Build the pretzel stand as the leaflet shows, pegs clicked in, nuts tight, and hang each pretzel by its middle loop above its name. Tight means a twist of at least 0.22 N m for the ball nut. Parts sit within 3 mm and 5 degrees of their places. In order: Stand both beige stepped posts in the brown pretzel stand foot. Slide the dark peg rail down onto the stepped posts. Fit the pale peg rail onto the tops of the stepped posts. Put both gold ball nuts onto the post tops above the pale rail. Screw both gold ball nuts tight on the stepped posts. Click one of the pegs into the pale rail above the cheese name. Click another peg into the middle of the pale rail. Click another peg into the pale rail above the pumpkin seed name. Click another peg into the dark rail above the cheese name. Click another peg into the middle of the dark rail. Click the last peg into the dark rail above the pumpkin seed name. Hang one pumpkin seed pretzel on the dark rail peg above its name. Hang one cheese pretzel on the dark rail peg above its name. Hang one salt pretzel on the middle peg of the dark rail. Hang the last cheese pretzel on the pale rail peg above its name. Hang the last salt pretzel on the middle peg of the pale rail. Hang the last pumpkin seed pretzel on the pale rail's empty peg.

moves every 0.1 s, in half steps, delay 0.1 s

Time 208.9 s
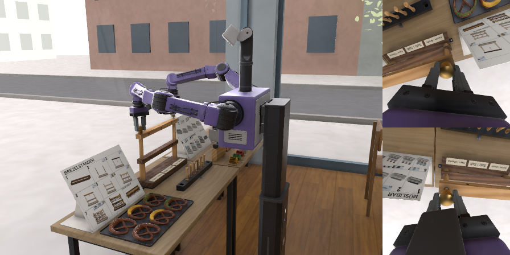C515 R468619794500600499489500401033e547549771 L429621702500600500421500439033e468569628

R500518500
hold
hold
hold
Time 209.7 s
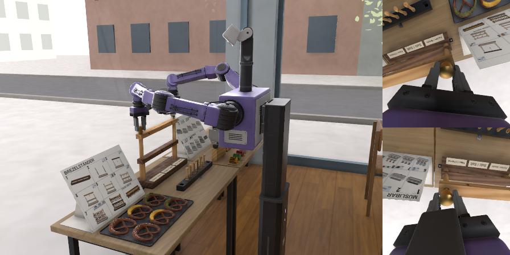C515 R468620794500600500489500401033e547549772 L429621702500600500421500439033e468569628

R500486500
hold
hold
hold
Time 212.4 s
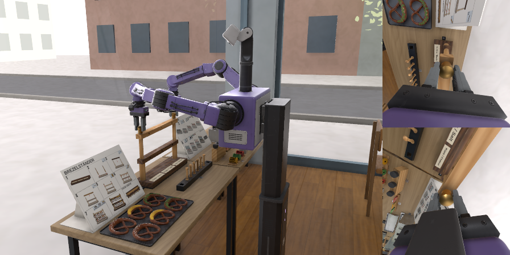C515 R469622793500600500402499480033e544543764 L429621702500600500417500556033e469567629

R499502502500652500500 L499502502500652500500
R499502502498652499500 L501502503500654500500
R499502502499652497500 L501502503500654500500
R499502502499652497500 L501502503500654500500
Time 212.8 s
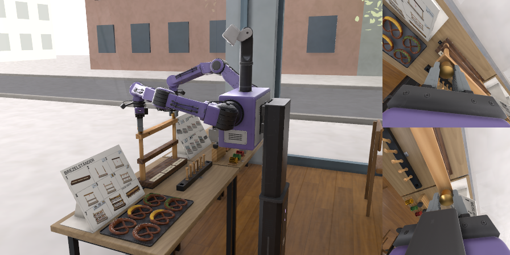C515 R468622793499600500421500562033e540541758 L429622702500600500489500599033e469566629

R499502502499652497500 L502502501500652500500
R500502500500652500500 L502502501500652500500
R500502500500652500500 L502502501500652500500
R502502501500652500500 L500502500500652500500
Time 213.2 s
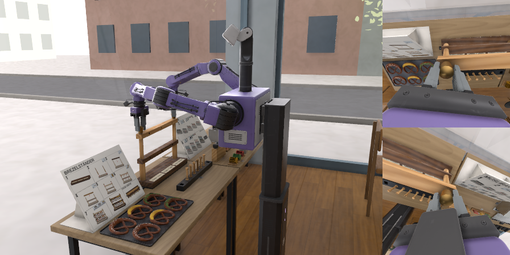C515 R468622794500600500495500600033e536540752 L429622703500600499568501573033e470565629

R500502500500652500500 L500502500500652500500
R500502500500652500500 L500502500500652500500
R500502500500652500500 L501502498500652500500
R500502500500652500500 L501502498500654500500
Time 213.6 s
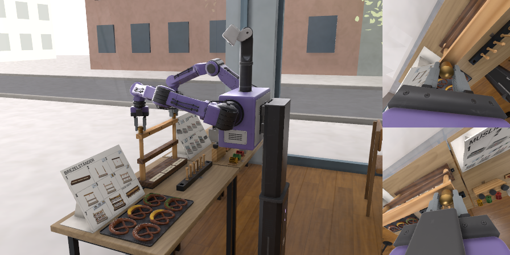C515 R469622794500600500573500569033e533540747 L429622703499600500600501496033e470564629

R500502500500652500500 L498502499500654500500
R500502500500652500500 L498502499498654499500
R500502500500652500500 L498502499498652499500
R500502500500652500500 L498502499500652500500
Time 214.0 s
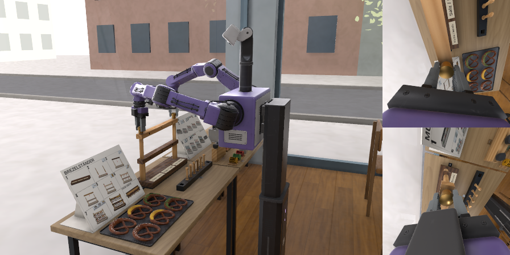C515 R469622794500600500599500489033e530541742 L429622702499600500561500421033e470563629

R500502500500644500500 L498502499500644500500
R500502500500606500500 L498502499500604500500
L498502499500558500500
hold
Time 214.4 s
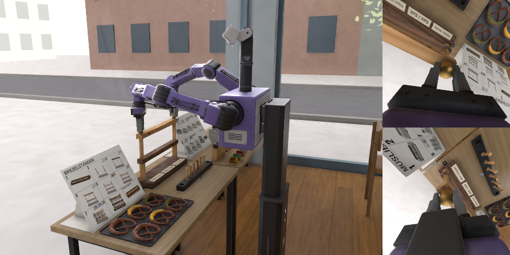C515 R469622794500600500562500421033e528543739 L429622702500600500487500401033e470563629

hold
hold
hold
R500502500500456500510 L499502502500452500510
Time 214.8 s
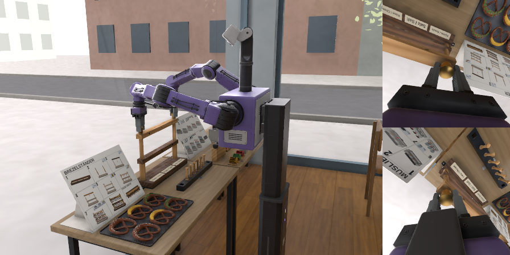C515 R469622794500600500554500416033e527543739 L429622702500600500477500403033e470563629

R500502500500412500500e504496509 L499502502500404500500
R500502500500376500500 L499502502500366500500
R500500500500364500500 L500500500500352500500
R500498500500362500500 L500498500500348500500
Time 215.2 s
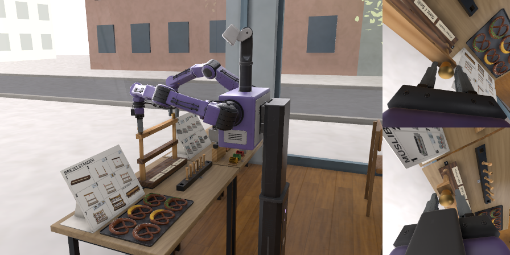C515 R469622794500600500586500449043e528542740 L429622702500600500527500404043e470563629

R500498500500360500500 L501498498500348500500
R500498500500360500500 L500498500500348500500
R500500500500360500500 L500500500502348501500
R498500499500360500500 L499500502502348501500
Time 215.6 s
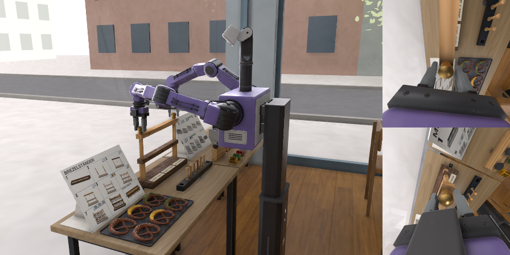C515 R469622794500600500597500526043e531541744 L429622702500600500591500458043e470563629

R500500500500360500500 L500500500502348501500
R500498500500360500500e517498524 L500500500500348500500
R500498500500362500500 L500500500500348500500
R500500500500362500500 L500500500500348500500
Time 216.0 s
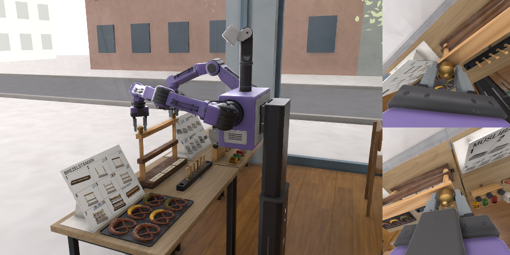C515 R469622794500600500549500587043e534540749 L429622702500600500591500541043e470564629

R500500500500360500500 L500500500500346500500
R500500500500360500500 L500500500500346500500
R501500498500360500500 L500498500500348500500
R501500498500360500500 L500498500500348500500
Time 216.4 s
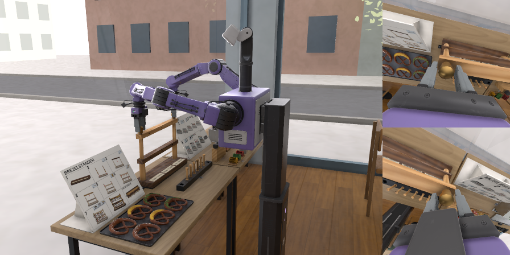C515 R468622794500600499473501596043e537540754 L429622702500600500528500596043e469565629

R500500500500360500500 L500498500500348500500
R500498500500360500500 L500500500500348500500
R500498500500362500500 L500500500500348500500
R500500500500362500500 L501500498500348500500
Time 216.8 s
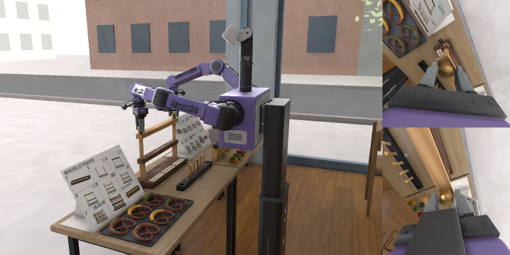C515 R468622794500600499412501548043e540542759 L429622702500600500445500584043e469566629

R500500500500360500500 L501500498500348500500
R500500500499360502500 L502500501500348500500
R500498500499360502500 L502500501500348500500
R500500500499360502500 L502500501500346500500
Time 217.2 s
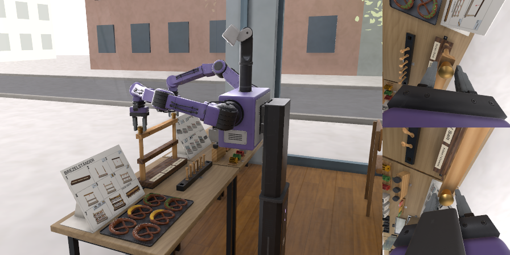C515 R468622794500600499404500472043e543544765 L429622702500600500401500513043e469567629

R500500500500368500500 L500500500502354501500
R500500500500404500500 L500500500500396500500
L500500500500442500500
hold
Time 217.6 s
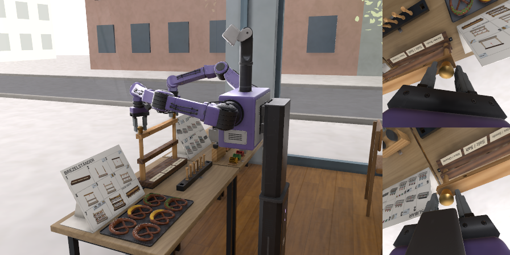C515 R468622794500600499443500418043e546547769 L429622702500600500418500443043e469568628

hold
hold
hold
R501500498500548500487 L500500500500548500487
R501500498500596500500 L498500499500596500500
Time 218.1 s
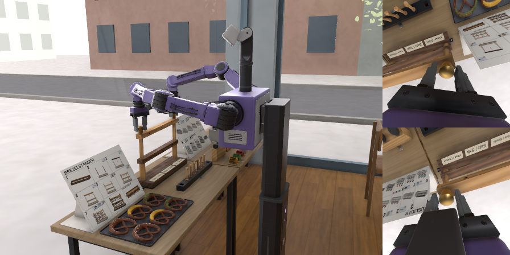C515 R468622794500600499447500415043e546548770 L429622703500600500421500439043e469568629

R500500500500634500500 L500500500500634500500
R500502500500648500500 L501500498500648500500
R500502500500650500500 L501500498500652500500
R500502500500652500496 L500502500500652500496
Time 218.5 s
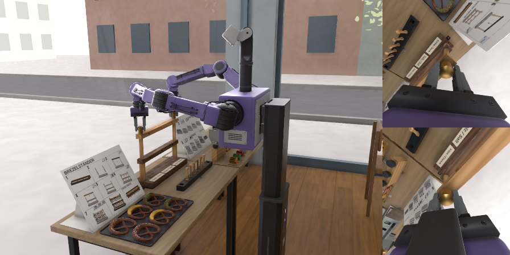C515 R468622794500600499408500462033e544545766 L429622703500600500400500495033e469567629

R500502500501652498500 L500500500500652500500
R500502500501652498500 L500500500500652500500
R500502500501652498500 L500500500500654500500
R500500500500652500500 L500500500500654500500
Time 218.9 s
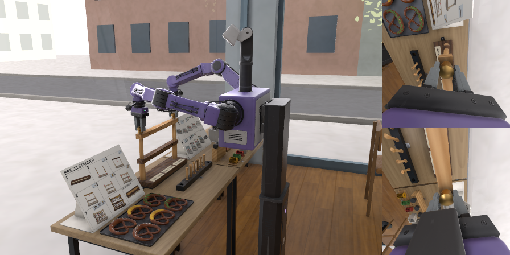C515 R468622794500600499411500545033e541542760 L429622702500600500431500573033e469566629

R500500500500652500500 L500500500500652500500
R500500500500652500500 L499500502500652500500
R500500500498652499500 L499500502500652500500
R500500500498652499500 L500500500500652500500
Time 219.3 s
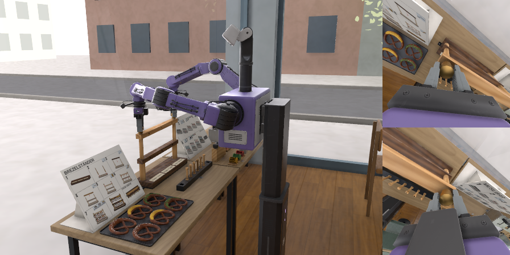C515 R468622794500600500476500597033e537540754 L429622702500600500511500599033e469565629

R500500500500652500500 L500500500502652501500
R500500500500652500500 L500500500502654501500
R500500500500652500500 L500500500500654500500
R500500500500652500500 L500502500500654500500
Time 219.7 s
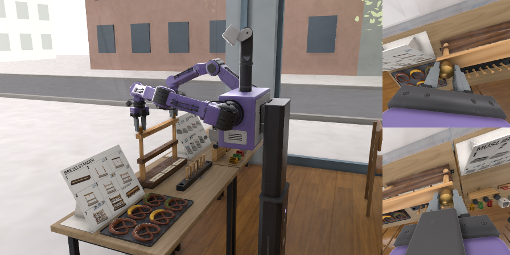C515 R468622794500600500558500581033e534540748 L429622702500600500582500557033e470564629

R500500500500652500500 L500502500500652500500
R500500500500652500500 L500502500500652500500
R500500500500652500500 L500500500500652500500
R500500500500652500500 L500500500500652500500
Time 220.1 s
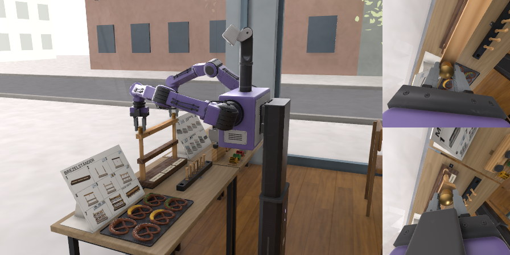C515 R469622794500600500600500509033e531541743 L429622702500600500597500474033e470564629

R500500500500652500500 L500500500500652500500
R500500500500652500500e479514474 L500500500500652500500
R500500500500652500500 L500500500500652500500
R500500500500644500500 L500500500500646500500
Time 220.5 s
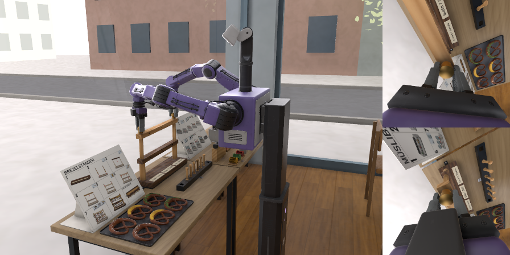C515 R468622794500600500572500430033e528543740 L429622702500600500544500410033e470563629

R500500500500606500500 L500500500500606500500
hold
hold
hold
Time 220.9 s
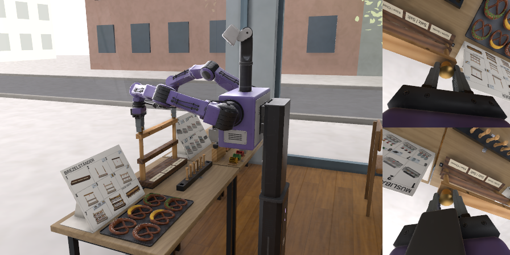C515 R468622794500600500514500401033e526544737 L429622702500600500480500402033e470563630

hold
hold
R501500498500454500510 L500500500502454501510
R501500498500406500500 L500500500502406501500
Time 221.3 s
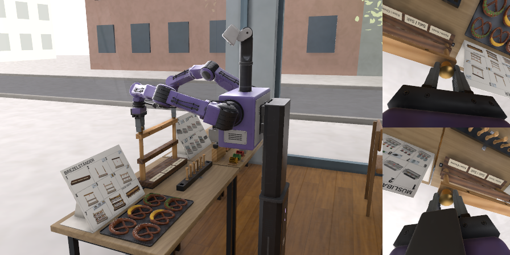C515 R468622794500600500513500401033e526544737 L429622702500600500478500402034e470563630

R500500500500366500500 L500500500500366500500
R500500500500354500500e512492517 L500500500500352500500
R500500500500350500500 L500500500500348500500
R500500500500350500500 L500500500500348500500
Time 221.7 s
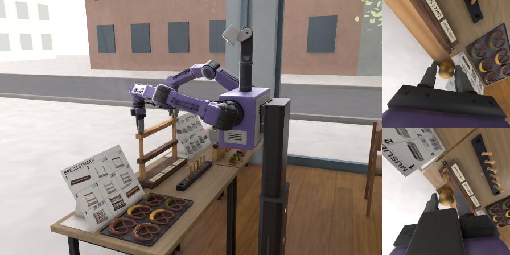C515 R468622794500600500574500433043e528543739 L429622702500600500547500412043e470563629

R500498500500350500500 L500500500500348500500
R500498500500350500500 L500500500500348500500
R502498501500348500500 L500500500500348500500
R502500501500348500500 L500498500500348500500
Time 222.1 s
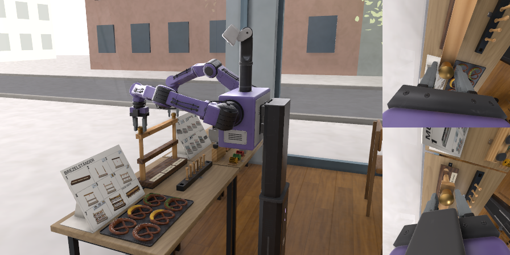C515 R468622794500600500598500522043e531541744 L429622702500600500599500489043e470564629

R500500500500348500500 L500498500500348500500
R500500500500350500500 L500500500500348500500
R500500500500350500500e518496527 L501500498500348500500
R500500500500350500500 L501500498500346500500
